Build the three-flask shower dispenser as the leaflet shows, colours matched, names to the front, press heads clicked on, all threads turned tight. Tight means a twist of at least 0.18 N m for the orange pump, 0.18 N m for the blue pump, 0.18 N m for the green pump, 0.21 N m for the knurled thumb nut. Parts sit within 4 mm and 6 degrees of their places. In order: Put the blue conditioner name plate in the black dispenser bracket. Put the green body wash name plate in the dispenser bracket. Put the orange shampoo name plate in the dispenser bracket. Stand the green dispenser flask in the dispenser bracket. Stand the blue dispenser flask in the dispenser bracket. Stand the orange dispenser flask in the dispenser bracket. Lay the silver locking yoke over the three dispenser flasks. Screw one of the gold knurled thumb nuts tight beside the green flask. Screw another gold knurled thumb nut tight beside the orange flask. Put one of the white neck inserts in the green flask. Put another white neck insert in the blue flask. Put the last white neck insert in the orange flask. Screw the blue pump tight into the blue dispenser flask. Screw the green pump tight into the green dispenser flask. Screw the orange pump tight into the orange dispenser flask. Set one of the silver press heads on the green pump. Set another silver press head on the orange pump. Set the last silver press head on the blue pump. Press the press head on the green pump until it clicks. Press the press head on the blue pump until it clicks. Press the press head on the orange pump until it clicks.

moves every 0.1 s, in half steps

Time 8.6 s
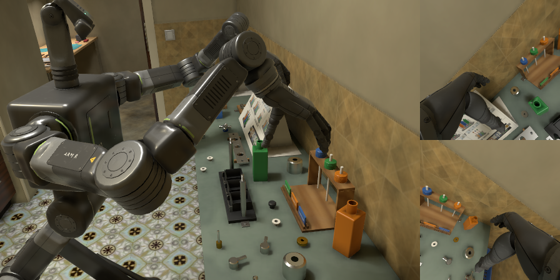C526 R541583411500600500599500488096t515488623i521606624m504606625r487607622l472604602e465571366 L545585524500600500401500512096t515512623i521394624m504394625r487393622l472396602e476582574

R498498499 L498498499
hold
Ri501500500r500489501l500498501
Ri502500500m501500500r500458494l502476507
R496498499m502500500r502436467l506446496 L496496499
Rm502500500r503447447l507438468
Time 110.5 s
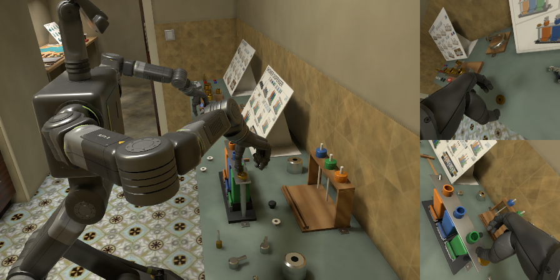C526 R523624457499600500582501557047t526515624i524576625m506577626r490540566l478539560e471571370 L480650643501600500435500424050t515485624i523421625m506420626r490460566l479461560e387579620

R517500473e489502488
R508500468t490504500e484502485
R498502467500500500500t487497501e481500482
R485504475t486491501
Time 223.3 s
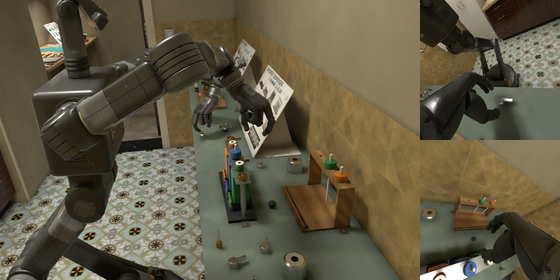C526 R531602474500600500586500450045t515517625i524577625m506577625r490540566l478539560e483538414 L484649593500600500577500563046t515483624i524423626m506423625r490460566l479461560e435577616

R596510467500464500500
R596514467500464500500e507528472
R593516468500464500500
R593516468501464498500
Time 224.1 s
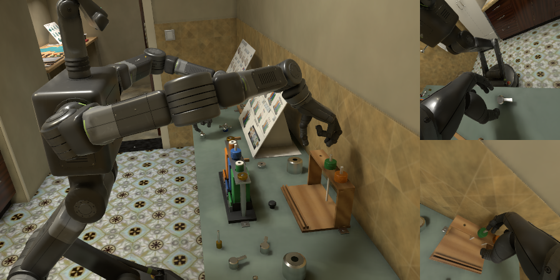C526 R572609461499600500600501500045t515517625i524577625m506577625r490540566l478539560e488554407 L484649593500600500577500563046t515483624i524423626m506423625r490460566l479461560e435577616

R556526481500480497500
R537526486501490498500
R519524492500496500500
R507516498
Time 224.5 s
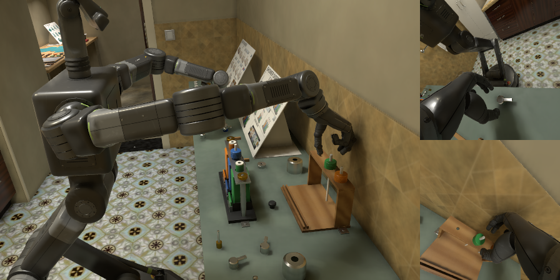C526 R579615459499600499600501507045t515517625i524577625m506577625r490540566l478539560e491560410 L484649593500600500577500563046t515483624i524423626m506423625r490460566l479461560e435577616

hold
R497500497501500498500
R497498497
hold
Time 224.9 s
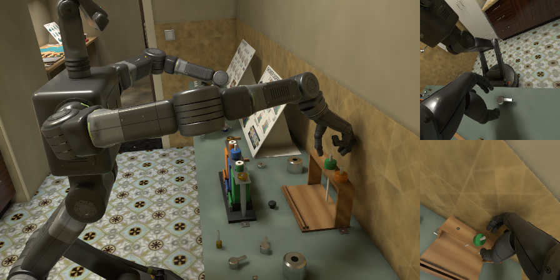C526 R579615459500600499600500507045t515517625i524577625m506577625r490540566l478539560e491561410 L484649593500600500577500564046t515483624i524423626m506423625r490460566l479461560e435577616

hold
hold
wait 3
R499508502t500501500i500499500m500499500
R501520506500498500500
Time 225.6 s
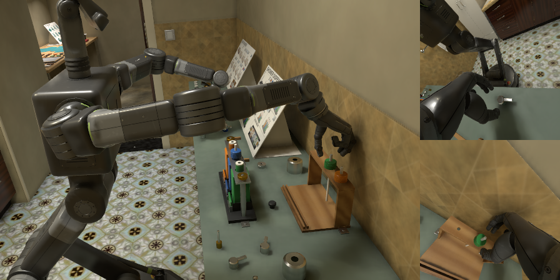C526 R579616459500600500600500507045t515517625i524577625m506577625r490540566l478539560e491561410 L484649593500600500577500563046t515483624i524423626m506423625r490460566l479461560e435577616

R501530506
R500532503501500498500m500499500
R499532502
R497526497
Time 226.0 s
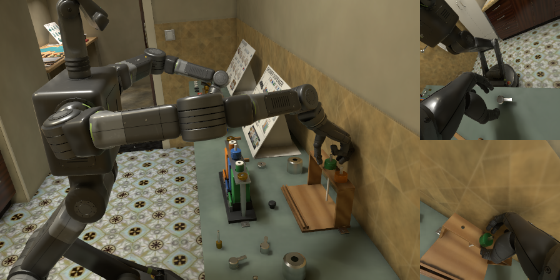C526 R580624461500600500600500508043t515518625i524576625m506576625r490540566l478539560e492565411 L484649593500600500577500563046t515483624i524423626m506423625r490460566l479461560e435577616

R497514497
hold
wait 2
Rt500506500i500495500m500495500
Rt500512500i500489500m500489500
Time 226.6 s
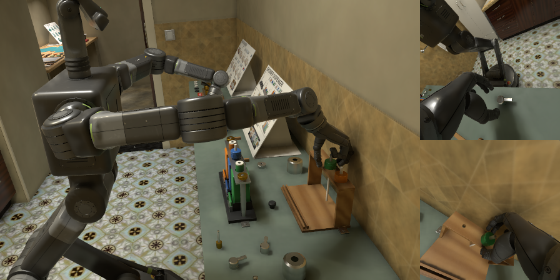C526 R580625461500600500600500508041t515519625i524575625m506575625r490540566l478539560e492566411 L484649593500600500577500563046t515483624i524423626m506423625r490460566l479461560e435577616

Rt500512500i500488500m500488500
Rt500502499i500498500m500499500
Rt500506498i499500499m500499499r500500499l501500499
Rt501513496i499497498m500496497r500500497l501500497
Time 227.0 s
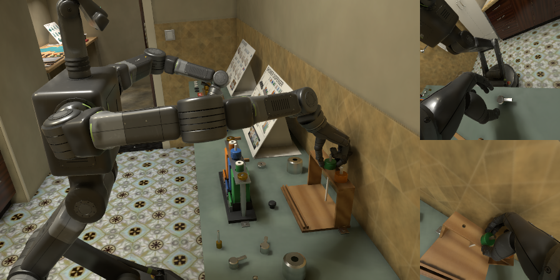C526 R580625461500600500600500508029t515525624i524569625m506569626r490540566l479539559e492566411 L484649593500600500577500564046t515483624i524423626m506423625r490460566l479461560e435577616

Rt501517495i499493498m500492497
Rt501515496r500500497
Rt500509498i499495499m500494498r500500497l501500497
hold
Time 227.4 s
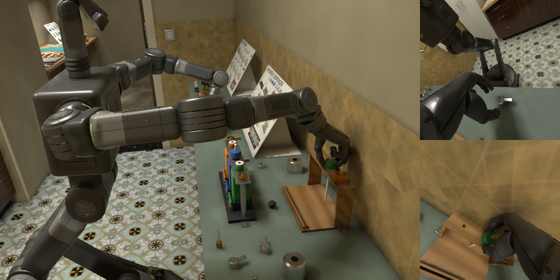C526 R580625461500600500600500508026t515527624i524568625m506569625r490540562l479539556e492566411 L484649593500600500577500563046t515483624i524423626m506423625r490460566l479461560e435577616

Rr500500497
Rt501510498r500501497l500500498
hold
R500486497
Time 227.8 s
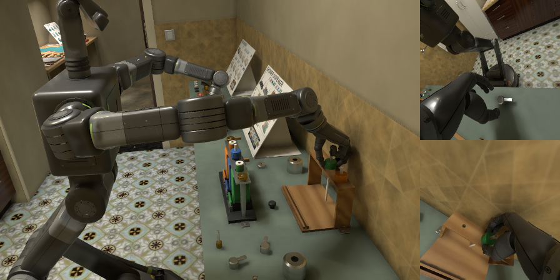C526 R580625461500600500600500508026t515527624i523568625m506569625r490540559l479539553e492566411 L484649593500600500577500563046t515483624i524423626m506423625r490460566l479461560e435577616

R500470497i500496499r500501498l500501498
R498448499
R497430497
R497414497r499501499l500501499
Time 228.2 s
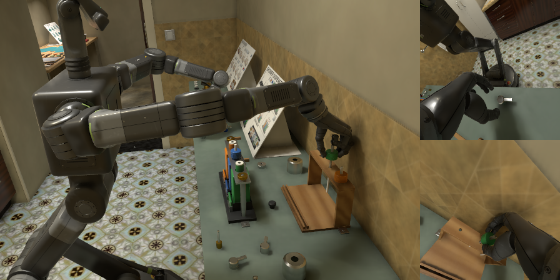C526 R580615461500600500600500508026t515527624i524568625m506569625r490541557l479540552e492562411 L484649593500600500577500563046t515483624i524423626m506423625r490460566l479461560e435577616

R497402497
R491396498500498500500
R480398499r500502499l500501500
R456420500500496500500
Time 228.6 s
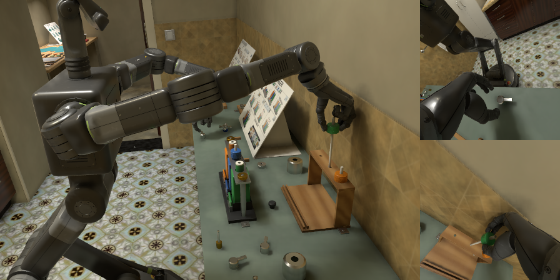C526 R578594461500600500600500509026t515527624i524568625m506568625r490542556l478541551e489553412 L484649593500600500577500564046t515483624i524423626m506423625r490460566l479461560e435577616

R423446499500492500500e469454446
R400470499500488500500t501511497m500494498e462458430
R393480498502486501500t501513497i499495499m500493498
R392486500500488503500t501515496i499494499m500492498
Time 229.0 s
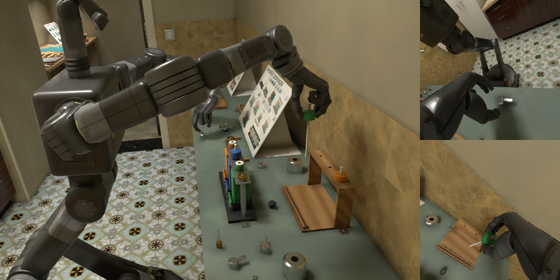C526 R559586461501600500599499516026t515527624i524568625m506568625r490543556l478542551e481544398 L484649593500600500577500564046t515483624i524423626m506423625r490460566l479461560e435577616

R393486501500488503500i499493499
R392488502500486503500t501516496m499491497
R392486502502486501500
R393488501500488500500
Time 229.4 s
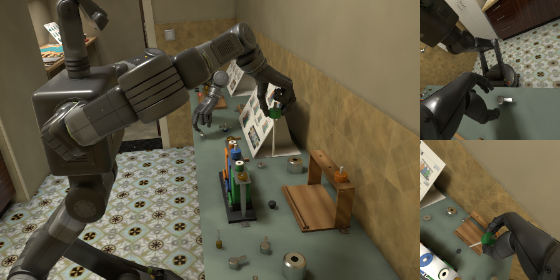C526 R536583462500600500597500526025t515527624i524567625m506568625r490543556l478542551e473541386 L484649593500600500577500564046t515483624i524423626m506423625r490460566l479461560e435577616

R402490500499488502500e467488465
R415496500500490503500e470488473
R429506502500492503500
R450514501
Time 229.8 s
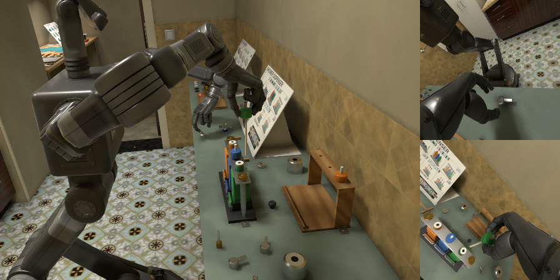C526 R518583463500600500595500533025t515527624i524567625m506568625r490543556l478542551e467540380 L484649593500600500577500563046t515483624i524423626m506423625r490460566l479461560e435577616

R473516499t501513497
R488512498t500510498i499495499m500493498
R497506497
Rm500494498
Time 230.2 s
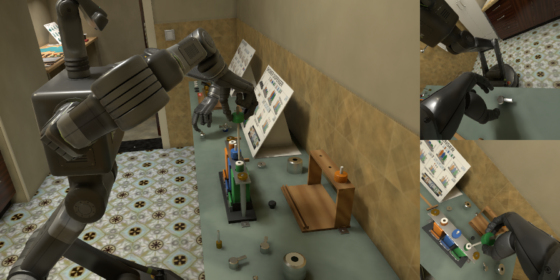C526 R514586463500600500594500533026t515526625i523567625m506568625r490543556l478542551e467540379 L484649593500600500577500563046t515483624i524423626m506423625r490460566l479461560e435577616

Ri500496499
hold
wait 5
R497500497501500498500
R498504499503500500500
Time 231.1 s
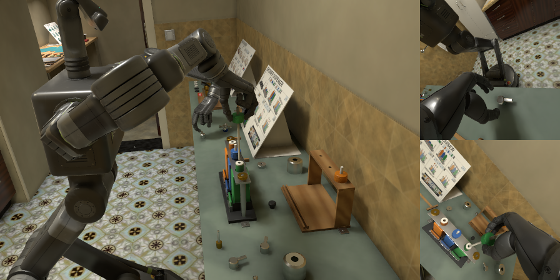C526 R514586463500600500594500533026t515526625i524567625m506568625r490543556l478542551e467540379 L484649593500600500577500563046t515483624i524423626m506423625r490460566l479461560e435577616

R498508499503500500500
R498510499
R497510497
R498510496
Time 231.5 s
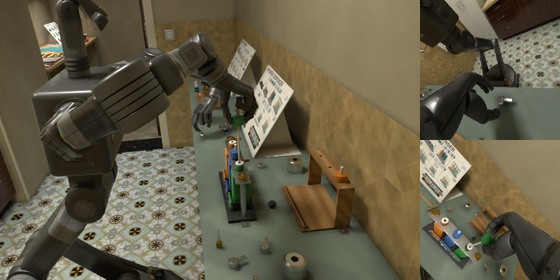C526 R514588463500600501594500533026t515526625i524567625m506568625r490543556l478542551e467542378 L484649593500600500577500563046t515483624i524423626m506423625r490460566l479461560e435577616

R500510497
R498510499
R498510499
R497510497
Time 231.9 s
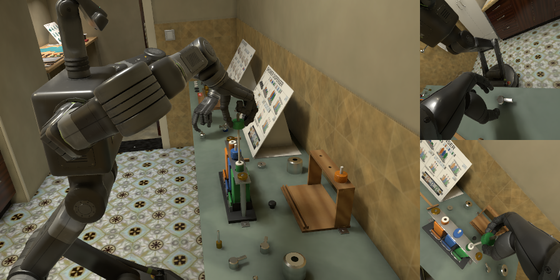C526 R514591463500600501594500533026t515526625i524567625m506568625r490543556l478542551e467543378 L484649593500600500577500563046t515483624i524423626m506423625r490460566l479461560e435577616

R497510497
R497510497
R500510497
R500510497
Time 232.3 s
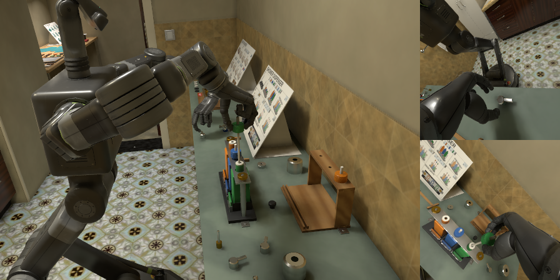C526 R514593463500600501594500533026t515526625i524567625m506568625r490543556l478542551e468544378 L484649593500600500577500563046t515483624i524423626m506423625r490460566l479461560e435577616

R497510497
R497506497
hold
hold
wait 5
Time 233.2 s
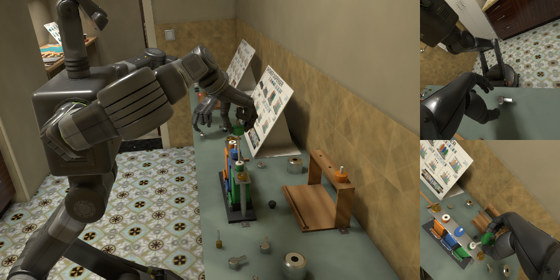C526 R514595463500600501594500533026t515526625i524567625m506568625r490543556l478542551e468544378 L484649593500600500577500563046t515483624i524423626m506423625r490460566l479461560e435577616

R500506497
R500516497501498498500
R500524497
R498530499
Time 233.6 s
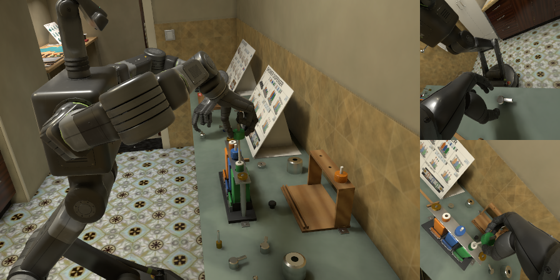C526 R515599463501600501594499534026t515526625i524567625m506568625r490543556l478542551e469546377 L484649593500600500577500563046t515483624i524423626m506423625r490460566l479461560e435577616

R497540497e506510499
R497550497
R498554499
R498556499
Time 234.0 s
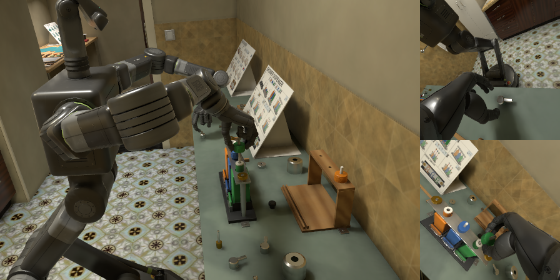C526 R514609463501600501594499534026t515526625i524567625m506568625r490543556l478542551e471550377 L484649593500600500577500564046t515483624i524423626m506423625r490460566l479461560e435577616

R498548499
R498536496
R498524496
R497514497
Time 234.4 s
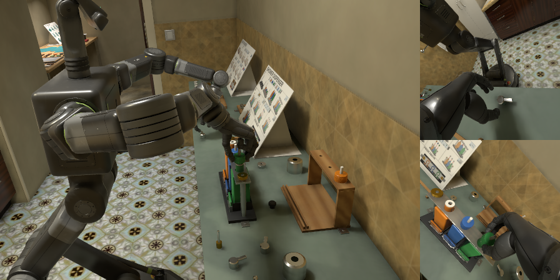C526 R514618463501600501594499534026t515526625i524567625m506568625r490543556l478542551e473554377 L484649593500600500577500563046t515483624i524423626m506423625r490460566l479461560e435577616

R498508499
R498506499
hold
hold
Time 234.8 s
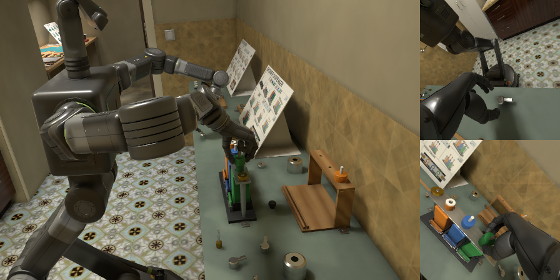C526 R514619463501600501594499534026t515527624i524567625m506568625r490543556l478542551e473555378 L484649593500600500577500563046t515483624i524423626m506423625r490460566l479461560e435577616

Rt501512497
hold
R498500499
R500502497
R498504496
R498504496
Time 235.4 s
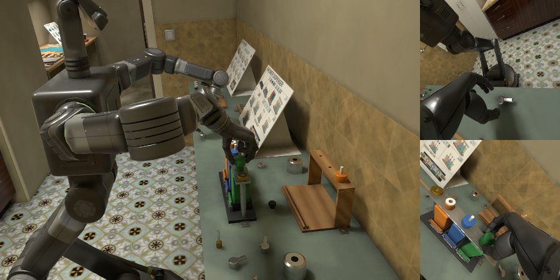C526 R514620463501600501594499534026t515527624i524567625m506568625r490543556l478542551e473555378 L484649593500600500577500563046t515483624i524423626m506423625r490460566l479461560e435577616

R498504496
R498502499
R499500502500502500500t501511497i499495499
R497500500500508500500
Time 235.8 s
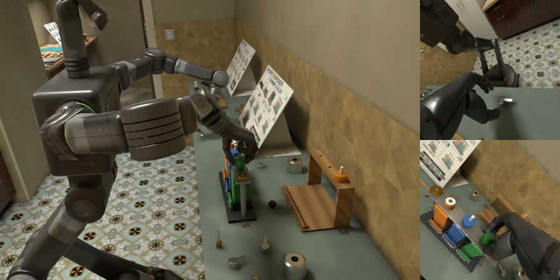C526 R515621463501600501595499533026t515527624i524567625m506568625r490543556l478542551e474556378 L484649593500600500577500563046t515483624i524423626m506423625r490460566l479461560e435577616

R496500499500514500500t501512497
R497500497500524500500t501511497e510488519
R500500497500532500500t502512497
R500500497500536500500t502514497i499494499m500493498
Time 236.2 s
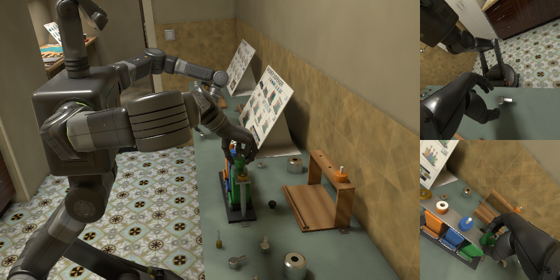C526 R514621463501600501599499514026t515527624i524567625m506568625r490543556l478542551e476554382 L484649593500600500577500563046t515483624i524423626m506423625r490460566l479461560e435577616

R498500499500536500500t502515496i499493498m500492497
R500496497500522500500t502516496
R500492497m500491497
Rt502514497i499495499m500493498
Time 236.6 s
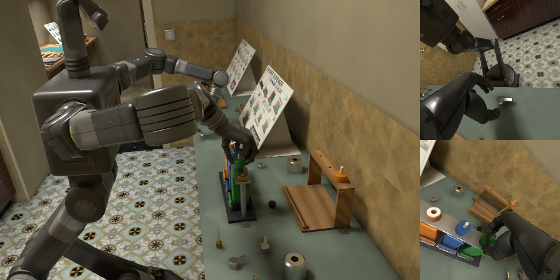C526 R514620463501600501600499501025t515527624i524567625m506568625r490543556l478542551e478553385 L484649593500600500577500563046t515483624i524423626m506423625r490460566l479461560e435577616

R498492499t502512497m500494498
Rt502514497m500493498
Rt502515496i499493498m500492497
R498498499t502516495m500491497
Rt502518495i499491498m500490497
hold
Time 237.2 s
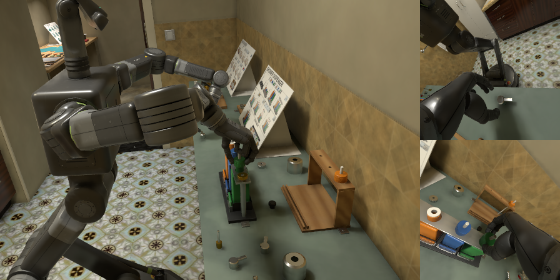C526 R515620463501600501600499501025t515527624i524566625m506568625r490543556l478542551e478553386 L484649593500600500577500564046t515483624i524423626m506423625r490460566l479461560e435577616

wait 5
Rt502517496
Rt501508498i499496499m500495498
R500494497t500500499i500501500m500501500
Rt500499500
R500494497500502503500t500499500i500502500m500502500
R507496498500502510500t500499500i500502500m500502500
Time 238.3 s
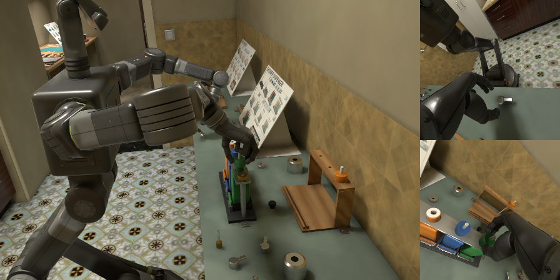C526 R515620463500600501600500500029t515524624i524568626m506570626r490543556l478542551e478552386 L484649593500600500577500563046t515483624i524423626m506423625r490460566l479461560e435577616

R515498497499500520500t500497500i500504500m500503500
R521500496500500526500t500492500i500508500m500508500r500499502l500500502
R525500497500500526500t500493500m500506500r500498506l500499504
R521500506499500517500t500496499r500498504
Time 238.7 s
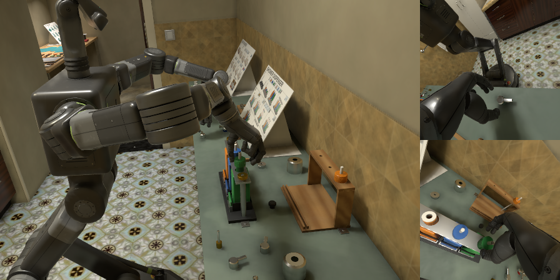C526 R518620463483599500599517500047t515513625i524575626m506576626r490542558l478541553e480553387 L484649593500600500577500563046t515483624i524423626m506423625r490460566l479461560e435577616

R514500514t500501499r500498506l501498505
R514500514t501506499r500499505l501499503
R520502511t502509500r500499505
R524502502t501511500r500500502l500500502
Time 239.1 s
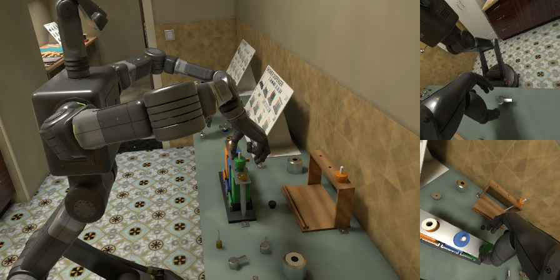C526 R521621466480598500598520500054t516508624i524576626m507577626r490540565l478540557e482553391 L484649593500600500577500563046t515483624i524423626m506423625r490460566l479461560e435577616

R526504490t499513500r500500501
R523506478t497513499r500500501
R517506470t494512499
R505504463t491508499
